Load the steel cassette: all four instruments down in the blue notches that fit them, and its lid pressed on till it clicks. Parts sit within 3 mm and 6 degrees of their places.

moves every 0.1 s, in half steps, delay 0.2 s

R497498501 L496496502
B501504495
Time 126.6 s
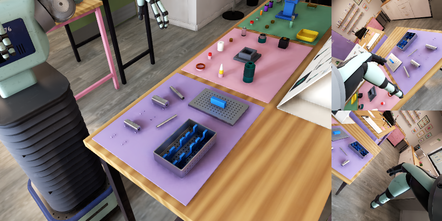C542 R406558375500600500570500429081t513490603i518589604m503589605e329520347 L482579440500600500430500571081t513510603i518411604m503410605e447542528

B502515482
B505529465
B508540451
B509548442
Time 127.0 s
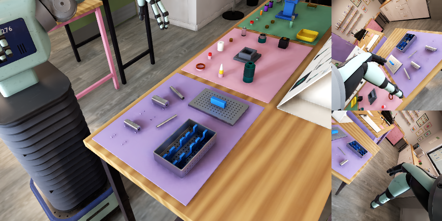C542 R405558374500600500568500427081t513490603i518589604m503589605e329520349 L483578437500600500432500573081t513510603i518411604m503410605e451542527

R508498506 B510551437
B510550438
B509544446
B506534459
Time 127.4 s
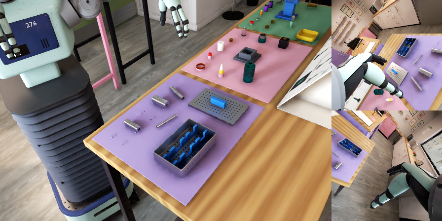C542 R411558377499600500553500415081t513490603i518589604m503589605e329520364 L499579423499600500447500585081t513510603i518411604m503410605e480543518

B503521474
hold
hold
hold
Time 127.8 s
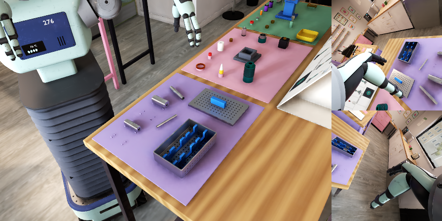C542 R413558377499600500543500410081t513490603i518589604m503589605e329520375 L506579413499600500457500590081t513510603i518411604m503410605e500542508

hold
hold
hold
hold
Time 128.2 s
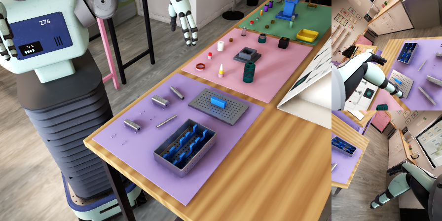C542 R411558376500600500543500410081t513490603i518589604m503589605e330520375 L504578413500600500457500590081t513510603i518411604m503410605e500542508

hold
hold
hold
hold
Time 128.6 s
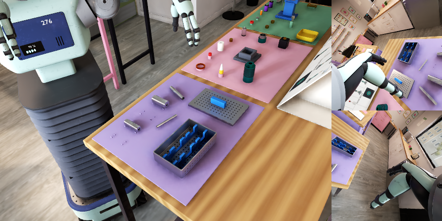C542 R412558377500600500543500410081t513490603i518589604m503589605e330520375 L505579413500600500457500590081t513510603i518411604m503410605e500542508

L499502502499504502500
L493512496501512503500
L486524488501522506500
L476536479502532508500e545582465
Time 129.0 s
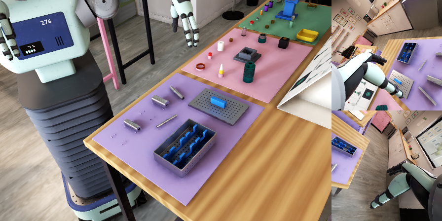C542 R412558377500600500543500410081t513490603i518589604m503589605e330520375 L505579413499600500458500591081t513510603i518411604m503410605e500542508

L462544467503544507500e550602447
L444550455501556506500
L424548444499564504500
L406542439499568502500
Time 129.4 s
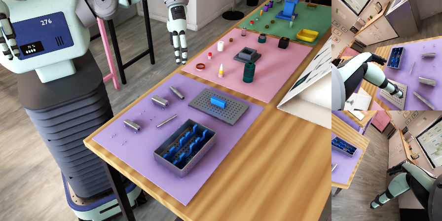C542 R412558377500600500543500410081t513490603i518589604m503589605e330520375 L498589407494600503487497599081t513510603i518411604m503410605e509559501

L393532440497568498500e504588384
L391522447493566496500e490576387
L400514459492558494500e481556403
L420508472493546496500e480538423
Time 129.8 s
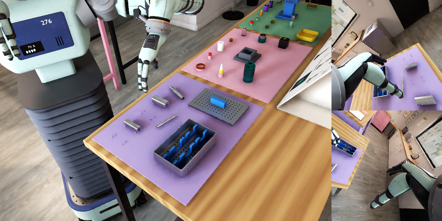C542 R412558376500600500543500410081t513490603i518589604m503589605e330520375 L478598393496600504538498592081t513510603i518411604m503410605e514580478

L445502485494530498500
L473498494496514499500
L490498500
hold
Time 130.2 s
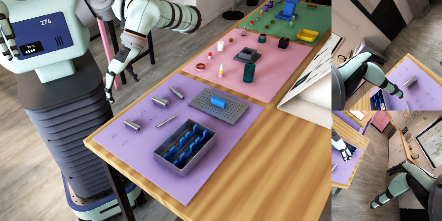C542 R412558376500600500543500410081t513490603i518589604m503589605e330519375 L463600387500600500564500576081t513510603i518411604m503410605e510588461

L499498502500500500500
hold
L499508502t500495501i500505501m500506500
L499526502t500489501i500511501m500511500
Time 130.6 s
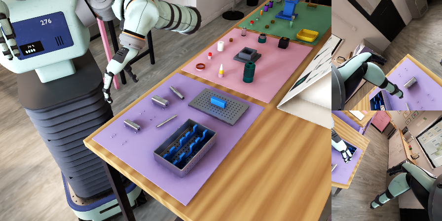C542 R412558377500600500543500410081t513490603i518589604m503589605e330519375 L462600387500600500565500576081t513510603i518411604m503410605e510588460

L498548503t500489501i500513501m500512500
L499568504t500488500i500511500m500512500
L499574504t500489500i500511500m500512500
L498566503t500488500i500511500m500512500e487552513
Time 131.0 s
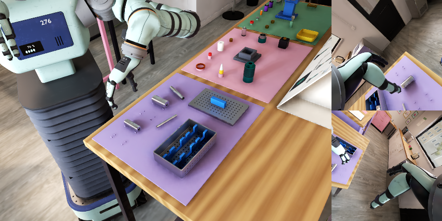C542 R412558377500600500543500410081t513490603i518589604m503589605e330519375 L462607387500600500565500576068t513501605i518421606m503420605e509593462

L496550502t500493500i500507500e487544508
L496532502t500489499i500505499m500503499
L499514502t500500499i500502500m500502500
L499504502t500497500i500503500m500503500
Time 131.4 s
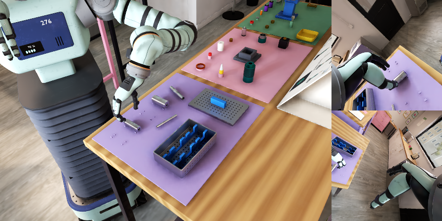C542 R412558377500600500543500410081t513490603i518589604m503589605e330520375 L463623387500600500565500576041t513488605i518434606m503434605e507603465

Lt501490499i500508499m500504500
Lt502474494i500518496m500509498
Lt500498500i500502500m500501500
Lt499508501i500494501
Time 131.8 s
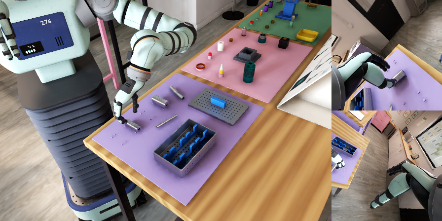C542 R412558377500600500543500410081t513490603i518589604m503589605e330520375 L463624387500600500565500576033t513484604i518438605m504437605e507605466

hold
hold
hold
hold
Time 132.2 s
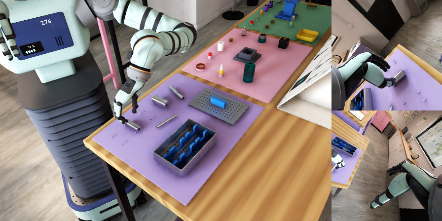C542 R412558377500600500543500410081t513490603i518589604m503589605e330520375 L463624387500600500565500576031t513482604i518439605m504438605e507605466

hold
hold
hold
L496494502
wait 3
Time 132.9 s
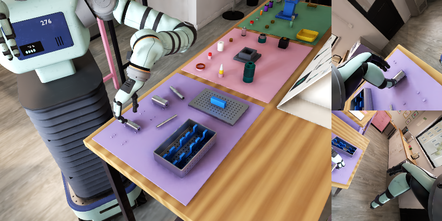C542 R412558377500600500543500410081t513490603i518589604m503589605e330520375 L462624387500600500565500576033t512484604i518438605m504438605e507605466

L498514499
L498530499
L500536500
L500534500
L499526502
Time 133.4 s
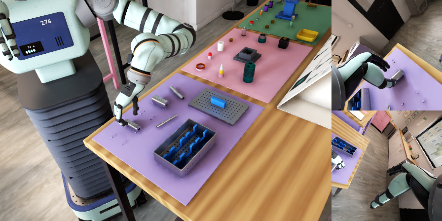C542 R412558377500600500543500410081t513490603i518589604m503589605e330520375 L462628387500600500565500576033t512484604i518438605m504438605e506607467

L497514501
L497506501
hold
hold
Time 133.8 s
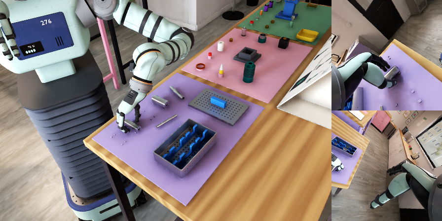C542 R412558377500600500543500410081t513490603i518589604m503589605e330520375 L463634387500600500565500576033t512484604i518438605m504438605e504611468

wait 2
L499498502t500495500i500505500m500505500
Lt500489500i500511500m500511500
Lt500488500i500511500m500512500
Lt500490500i500508500m500508500
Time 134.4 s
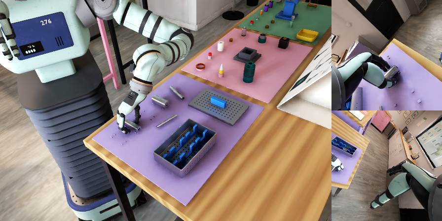C542 R412558377500600500543500410081t513490603i518589604m503589605e330520375 L463635387500600500565500576029t513482604i518440605m504440605e504611468

L496498502t501498499i500501499m500499499
Lt501492497i500504498m500500498
Lt502486495i499507497m500503498
Li499508497
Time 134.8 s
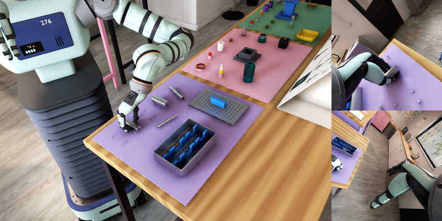C542 R412558377500600500543500410081t513490603i518589604m503589605e330520375 L463635387500600500565500576016t512476605i518447605m503447605e504611468

Lt501486496i499510497m500506499
Li500510497m500506498
hold
hold
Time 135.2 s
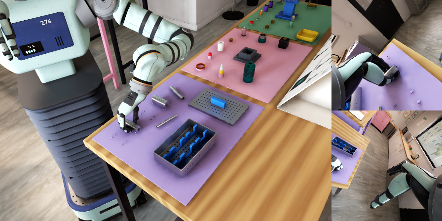C542 R412558377500600500543500410081t513490603i518589604m503589605e330520375 L463635387500600500565500576014t513474604i517448605m503447605e504611468

L499490502
L499482502
L497478501
L497478501
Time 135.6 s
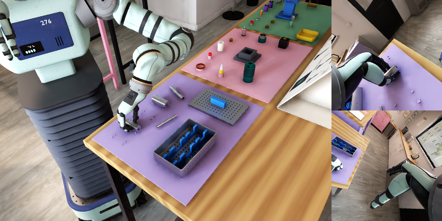C542 R412558377500600500543500410081t513490603i518589604m503589605e330520375 L463634387500600500565500576014t513474604i518448605m503448605e504611468

L499466502e505486489
L500450500e507476486
L508436498501500498500e511462481
L522432493504500498500
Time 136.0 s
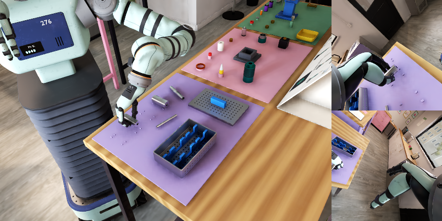C542 R412558377500600500543500410081t513490603i518589604m503589605e330520375 L463628387500600500565500576014t513474604i518448605m503448605e506608467

L550452480510500492500
L576476470515500486500
L588488466517500485500
L590494467518500484500
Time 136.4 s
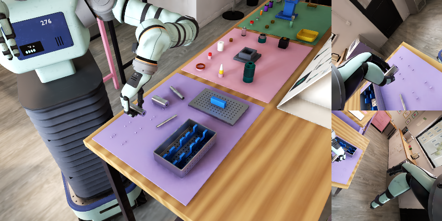C542 R412558377500600500543500410081t513490603i518589604m503589605e330520375 L472617384504600506565493576014t513474604i518448605m503448605e508598463

L590496467517500482500
L588498466516500484500
L582502469516500484500
L574508473514500483500
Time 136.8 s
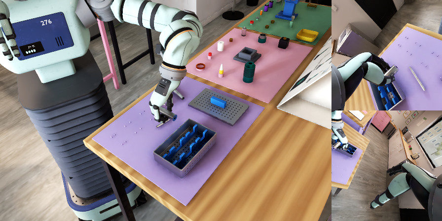C542 R412558377500600500543500410081t513490603i518589604m503589605e330520375 L493616377515597519563475573014t513474604i518448605m503448605e508590454

L551522482509500487500
L528534490
L512530496501502496500
L503520499
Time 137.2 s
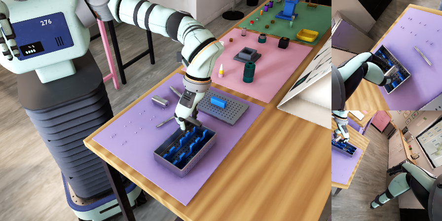C542 R412558376500600500543500410081t513490603i518589604m503589605e330520375 L507620372523593529561464570014t513474604i518448605m503448605e504586444

L499508502499500497500
L496500502
hold
hold
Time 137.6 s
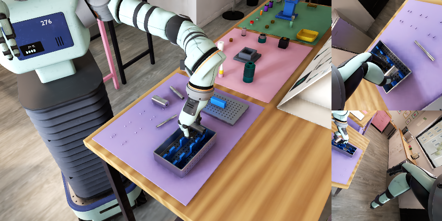C542 R412558377500600500543500410081t513490603i518589604m503589605e330520375 L509624371524593529561463570014t513474604i518448605m503448605e503588443

hold
L501508503
L502518504
L502520504
L501520503
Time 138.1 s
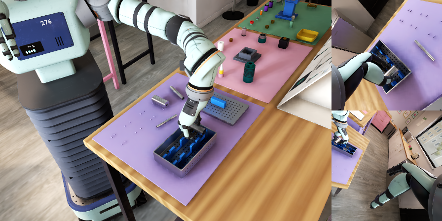C542 R412558377500600500543500410081t513490603i518589604m503589605e330520375 L509625371525593528561462570014t513474604i518448605m503448605e503589444

L496516502
L496508502
L497502501
hold
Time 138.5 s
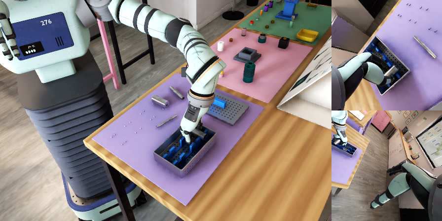C542 R412558377500600500543500410081t513490603i518589604m503589605e330520375 L510631372525593529561462570014t513474604i518448605m503448605e503592444

hold
Lt500489496i500506498m500503499
Lt500496499i500502500m500501500
Lt500501500i500499500m500499500
Lt500501500i500499500m500499500
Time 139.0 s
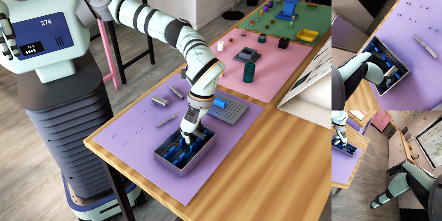C542 R412558377500600500543500410081t513490603i518589604m503589605e330520375 L510632371525593528561462570014t512474604i518448605m503448605e502592444

Lt500502500i500498500m500498500
L496492502
L496480502m500498500
L498468503i500499500
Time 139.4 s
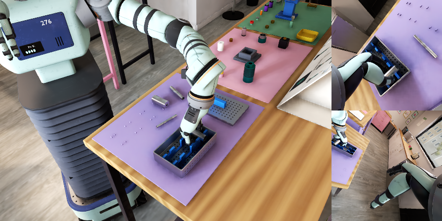C542 R412558377500600500543500410081t513490603i518589604m503589605e330520375 L510632371525593528561462570018t512477604i518447605m503446605e502592444

L498452503498500503500
L498442503493500507500
L499442504488500511500i500499500m500499500
L501448503485500512500
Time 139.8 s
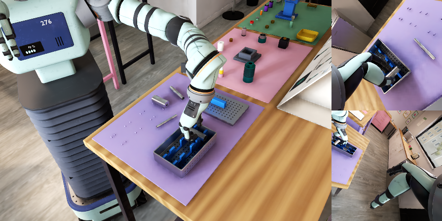C542 R412558376500600500543500410081t513490603i518589604m503589605e330520375 L510625372524593528561463570020t512477604i518445605m503444605e503589444

L499462502489500509500i500499500
L499474502493500507500i500499500
Lt501501500
hold
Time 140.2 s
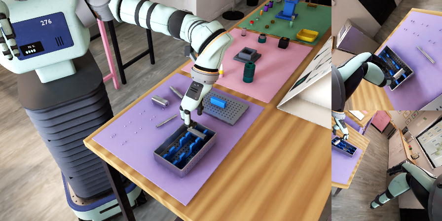C542 R412558377500600500543500410081t513490603i518589604m503589605e330520375 L510615372517597519563475573021t512477604i518444605m503444605e505586447

L496496502
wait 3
Li500498501
Lt499507502i499490502m500506497
Lt499519502i497479502m501516482
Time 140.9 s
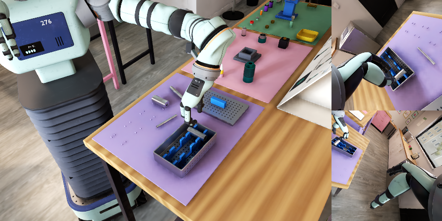C542 R412558377500600500543500410081t513490603i518589604m503589605e330520375 L510614372515597517564477574022t513478604i518443605m503444605e506585448

Lt500527499i496473498m502518468
Lt501525497i496478496m501511465
Lm501504475
Lm500502490
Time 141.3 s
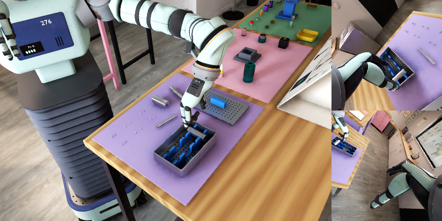C542 R412558377500600500543500410081t513490603i518589604m503589605e330520375 L510614372515597517564477574045t512498606i515420607m504461581e506585448

Lm500501495
hold
Lt500501500
hold
L495496504500496500500t500492500i500505500
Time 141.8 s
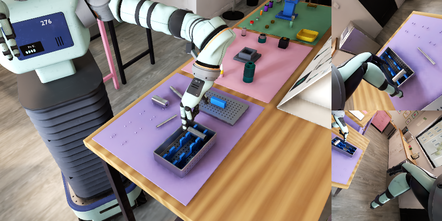C542 R412558377500600500543500410081t513490603i518589604m503589605e330520375 L510614372515597517564477574059t513510603i513414605m505463562e506585448

L490498508497488501500t500487496i500511493
L485498514496476499500t500484490i500511491e509518530
L480500523493462500500t500486487i500508488
L475500526490452500500t500489490i500507489
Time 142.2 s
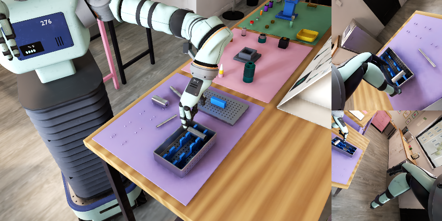C542 R412558376500600500543500410081t513490603i518589604m503589605e330520375 L508614373514598517558478578044t513500602i513424605m505463562e506586449

L471500529490446500500t501489495i501510494
L468500529490444500500t501490498i501510497
L468500529489444502500t501490500i501510500
L470500530489444502500t499500500i500501500
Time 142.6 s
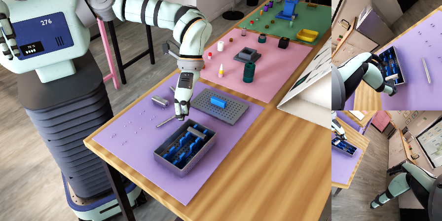C542 R412558377500600500543500410081t513490603i518589604m503589605e330520375 L503615378508599514524484596024t514486591i513435592m505463562e510588462

L470500530491444503500t499499499i500502499m500500499
L470502530492444502500t500503500i501504500m501500500e504492522
L471502529490444500500t501498500e502496511
L473504525490446500500t501497500m500500501
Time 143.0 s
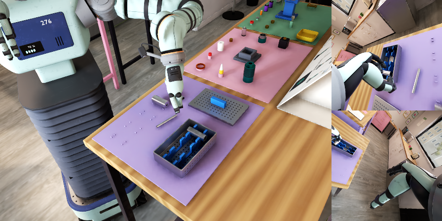C542 R412558377500600500543500410081t513490603i518589604m503589605e330520375 L496615384503600508481492598017t513481590i514440591m505463562e513586472

L477506520490448500500t501496500i500501500
L482514516492460502500t500499499i500502499
L483528515497478501500t500496499i500506498m500500498
L485532512500492500500t500499500i499500500m500501500
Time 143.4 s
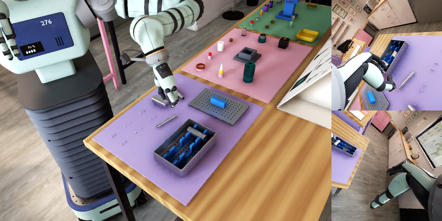C542 R412558377500600500543500410081t513490603i518589604m503589605e330520375 L491617389501600501445500583012t514479590i515444592m505463562e513584474

L491524506t500497499i500502499m500500499
L497512505t500500501i499497501m500500501
L498504503i500498501
Lt500501501
